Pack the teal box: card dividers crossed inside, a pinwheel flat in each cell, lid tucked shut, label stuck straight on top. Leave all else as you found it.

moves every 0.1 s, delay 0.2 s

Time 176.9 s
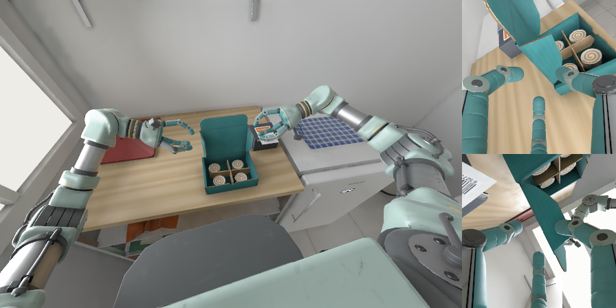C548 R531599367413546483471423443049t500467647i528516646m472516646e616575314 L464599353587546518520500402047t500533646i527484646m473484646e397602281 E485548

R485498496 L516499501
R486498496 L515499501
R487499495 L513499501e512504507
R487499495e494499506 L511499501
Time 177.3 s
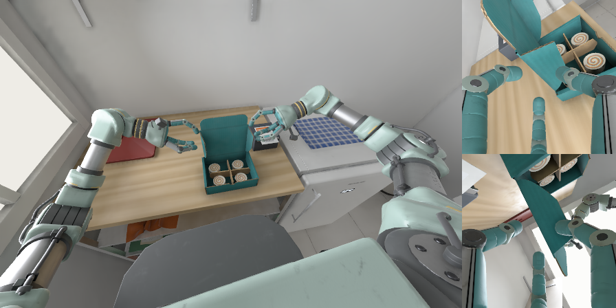C548 R526599366413546483471423443049t500467647i528516646m472516646e614576316 L469599354587546518520500402049t500533646i528484647m472484647e400603282 E485548

R487499495 L509499500
R487498495 L508498500
R487498495t500508500i493497500m507496500 L507498499t500492500i493504500m507504500
R488498494t500512500i490495500m510495500 L506498498t500488500i490506500m511506500
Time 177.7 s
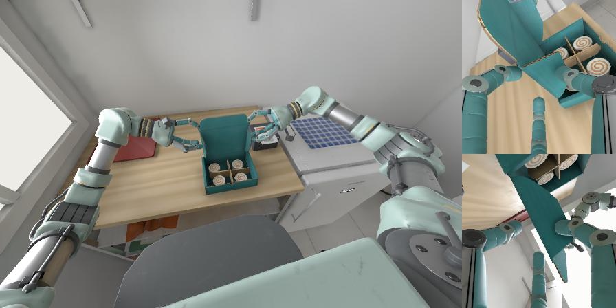C548 R522599365413546483471423443049t500467647i528516646m472516646e613576317 L473599355587546517520500402049t500533646i528484647m472484647e403604284 E485548

R490498495t500512500i490495500m510495500 L506499498t500488500i489506500m511506500
R491499495t500512500i490495500m510494500 L506499498t500488500i489506500m511506500
R492499497t500510500i489494500m502499500 L507499499t500495498i494504497m506503497
R491499498t500504498i495497498m505498498 L507499500t500496497i495504496m506504496
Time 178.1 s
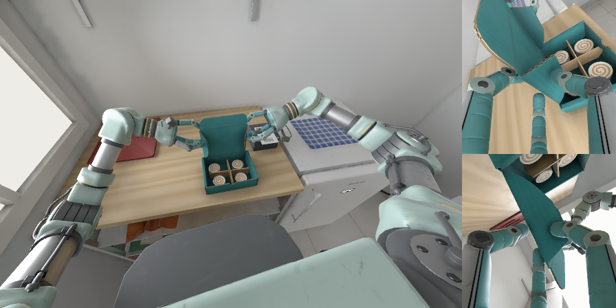C548 R518599364413546483471423443032t500478647i522512647m479512647e612576317 L475599355587546518520500402030t500523647i521488647m481489647e404604285 E485548

R491499499t500503497i495498496m505498497 L506498502t500493497i494505497m508506496
R492498499500501501500t500508497i492496496m509495497 L505498502m506505498
R493498499500502501500 L504498502t500494499i496503500m505505499
R495498499500504501500t500506499 L504498502t500495498i496503498m504505498
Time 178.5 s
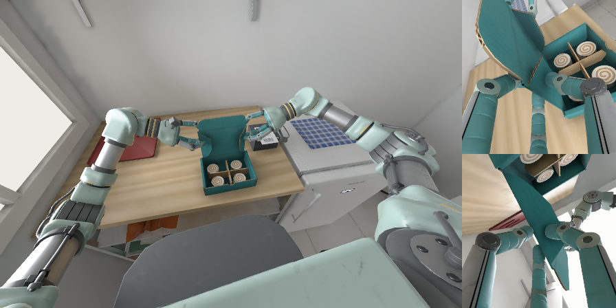C548 R516599363413546483471423443020t500483646i517508646m484509645e611577318 L477599355587546517520500402014t500517645i513492644m488492644e405604285 E485548

R495498499500506500500i493498498m503498499 L504498502t500495498i496503498m504505498
R495498499500506500500t500504498i493498497m503499499 L504498502t500495498i494504496m506504496
R495498499500505500500i492497497m504498499 L503498501t500494498i494505497m507505496
Rt500505498i492497497m505498498 Lt500493497i494505496m508506495
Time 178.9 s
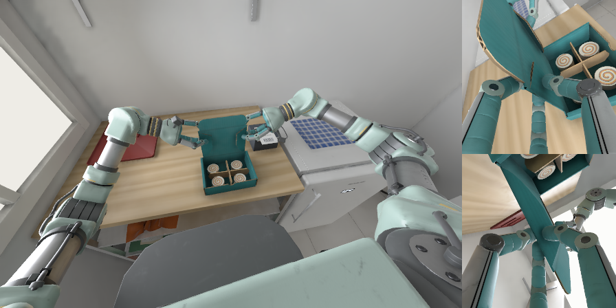C548 R514599364412545486469423445009t500488645i513506645m490505644e611577317 L478599356587546517520500402006t500513644i509494643m491494644e406604286 E485548

Rt500506497i491497496m506498497 Lt500493497i494506496
Rt500507497i490497496m506498497 Lt500492496i493506495m508507494
Rt500507496i489497495m507498496 Lt500491496i492507495m509508494
Rt500508496i488496494m508497496 Lt500490495i491508494m510508493
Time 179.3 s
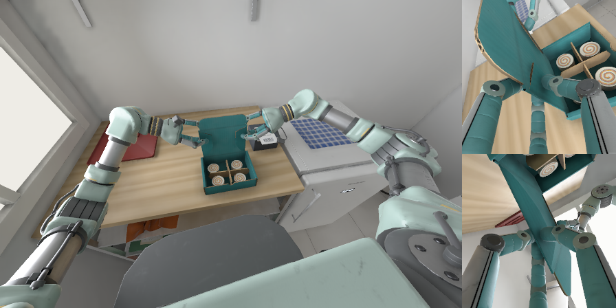C548 R514599364411545490467423446004t500490645i511504644m493503643e612577317 L479599357587546517520500402003t500512644i507494643m493494643e407604287 E485548

Lt500492497i493506496m508507495
R498498498t500497500i497501499m498502500 L501498499t500497499i498502499m502502499
R499498498t500483502i515512503m481513504 L500497499t500501500i501500500m499500500
R499498498500499500500t500471502i527519503m469520504 L499497499t500502500i502499500m498499500
R500498498500497500500t500467501i528518502m471518503 L498498498t500503500i503499500m497499500
R502499499500496500500t500478500i524515499 L495498497t500504500i504498500m496498500
R503498499500495500500t500490500i515509498 L494499496t500515501i515493502m484493502
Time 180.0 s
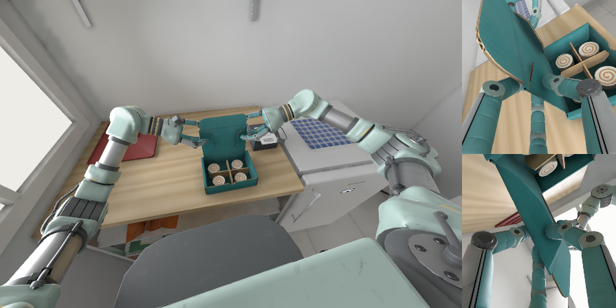C548 R514599364411545489467423446034t500475646i523512646m479512646e612577317 L479599357587546517520500402006t500514645i508493643m492493644e407603287 E485548

R505498499500495500500i504502499 L492499495t500526501i527487502m472487502
R506498499500495500500i497498500 L492499495t500530500i530485502m470485502
R507499498i495497501 L492499495t500523500i519490502m481490501
R507499498i496498501 L492499495t500508500m492495500
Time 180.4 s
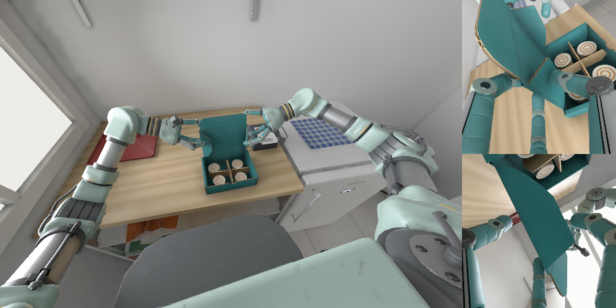C548 R515599364412545485470423444080t500454647i545526646m461523647e611577318 L477599356587546518520500402036t500529646i521487645m479487645e406604286 E485548

R507499498 L493499495t500499501
R506499498 L493499494
R505499497 L494499495
R504498497 L494499496
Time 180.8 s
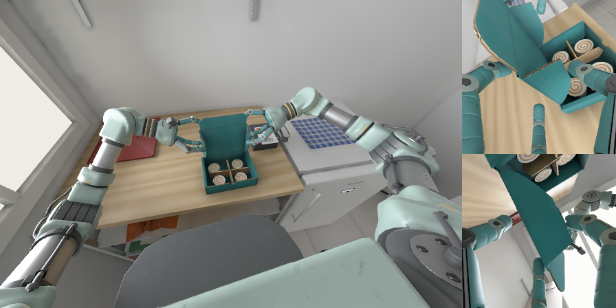C548 R517599364412545482472422444077t500454647i540523647m460523646e611577318 L475599355587546518520500402077t500548646i540477647m460477646e404604285 E485548

R504498497 L495498496
R503498497 L496498496
R503499497 L497498496
R503499497 L497499496
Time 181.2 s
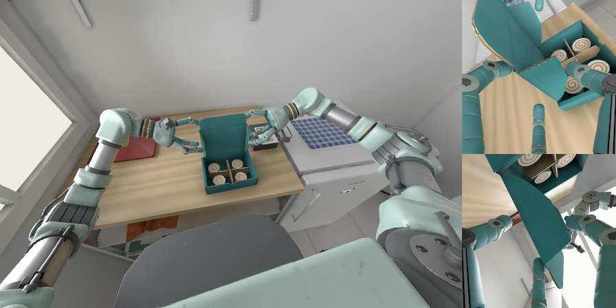C548 R519599364412545482472422444077t500454647i540523647m460523646e612576317 L473599354587546518520500402076t500546647i540477647m460477646e402604284 E485548

R503498498 L497499496
R503498499 L496499496
R504498499 L495498496
R506498499 L493498496
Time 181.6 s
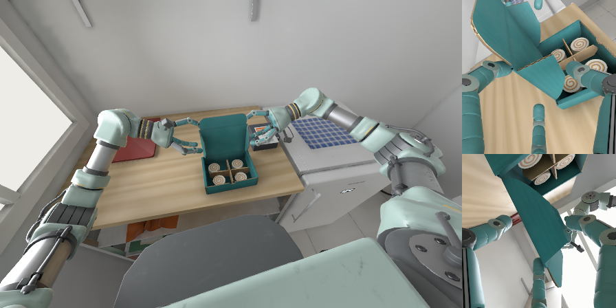C548 R520599363413545482471422444077t500454647i540523647m460523646e613576316 L472599353587546518520500402076t500546647i540477647m460477646e401604283 E485548

R507498499 L492499497
R508499499 L490499497
R512499501 L486499496
R517499501500500499500t500504500i496498500m504498500 L481498495t500496500i496502500m503502501e493499495
